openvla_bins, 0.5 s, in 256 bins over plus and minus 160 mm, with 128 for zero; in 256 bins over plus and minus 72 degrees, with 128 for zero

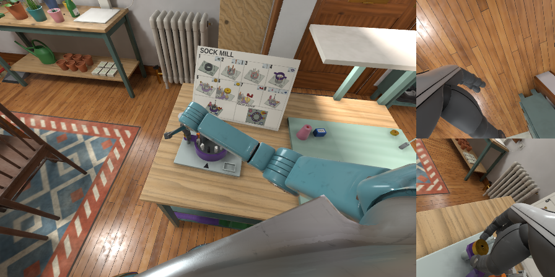R -86 -20 718, 0 60 80, -30 -77 57, 17, tips 14 24 124, 17 67 126, 6 45 65. L -248 861 347, 15 92 -36, 18 -39 -90, 96, tips 15 12 123, 21 -106 124, 4 -106 125. Base. Head -21 54. Camera 1427, 0 -59 -81

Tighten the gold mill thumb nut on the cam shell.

128 128 128 128 128 128 0 125 140 127 132 117 127 128 128 130 128 128 128 128 128 128 255 128 128 128 128 128 128 128 128 128 128 128 128 128 128
